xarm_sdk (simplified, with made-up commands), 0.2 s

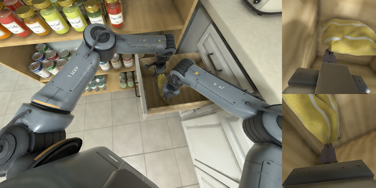R 486 0 575, -9 1 -100, 33 -94 -4, 2. L 605 137 576, 4 4 -100, -79 -61 -6, 3. Base. Head 31 69. Camera 208 29 1184, 31 19 -93, 52 -85 0
right.set_servo_cartesian([486.0, 0.1, 575.2, -177.6, 4.5, 19.5])
right.set_gripper_position(21)
left.set_servo_cartesian([605.0, 137.0, 575.9, -176.6, 0.5, -51.9])
left.set_gripper_position(24)
base.move(0.0, 0.0, 0.0)
head.move(31.4, 68.8)

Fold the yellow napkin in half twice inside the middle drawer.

right.set_servo_cartesian([475.1, -0.8, 603.2, -177.2, 5.6, 22.5])
right.set_gripper_position(41)
left.set_servo_cartesian([603.6, 137.5, 603.9, -176.7, 0.0, -51.9])
left.set_gripper_position(49)
